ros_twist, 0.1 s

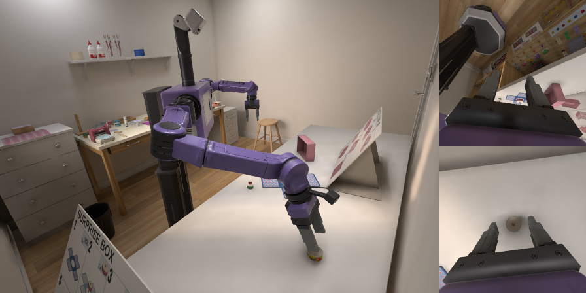R 496 -588 69, 33 -18 -93, -49 -87 0, 64. L 360 344 160, 0 -43 -90, 100 0 0, 56. Camera 321 -1076 552, -13 92 -37, 99 10 -9

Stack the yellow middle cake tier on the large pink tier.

right_twist: {linear: {x: 0.000, y: 0.005, z: -0.106}, angular: {x: 0.00, y: 0.00, z: 0.00}}
right_gripper: {position: 0.061}
left_twist: {linear: {x: 0.000, y: 0.000, z: 0.000}, angular: {x: 0.00, y: 0.00, z: 0.00}}
left_gripper: {position: 0.056}
